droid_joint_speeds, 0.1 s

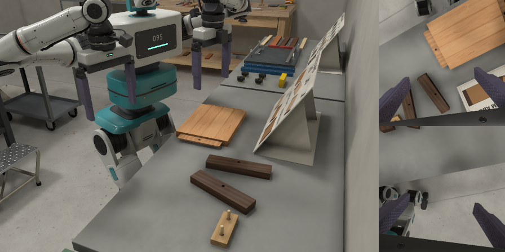R joints 128 75 -98 116 -67 111 -135, 340 -353 230, 0 1 -100, 0 -100 -1, 128. L joints 112 2 -84 72 -71 103 -107, 439 -39 246, 0 0 -100, 0 100 0, 128. Torso joints 330. Base. Camera 1044 -796 602, -60 64 -48, 74 68 -2

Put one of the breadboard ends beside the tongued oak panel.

[-0.01, -0.01, 0.00, -0.01, 0.00, -0.01, 0.00, 0.00, -0.01, 0.00, 0.00, -0.01, 0.00, 0.00, -0.01, 0.00, 0.000, 0.069, -0.002, -0.42]
